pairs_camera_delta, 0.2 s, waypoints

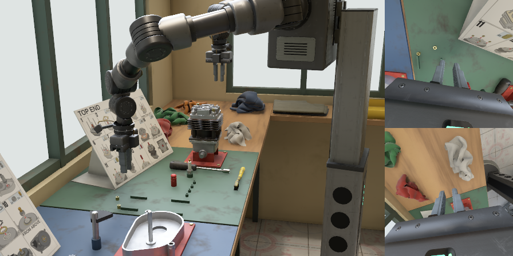R 120 -223 2016, 2 96 28, 93 9 -35, 18. L -217 130 1469, 1 96 28, 33 -27 91, 21. Base. Camera 1435, -1 -96 -28

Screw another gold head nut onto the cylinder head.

R: position x=+0 y=+0 z=+0 | L: position x=-20 y=+26 z=-26 rotation rx=-0.1 ry=-10.1 rz=-2.9 | base forward=+0 left=+0 turn_left=+0.0
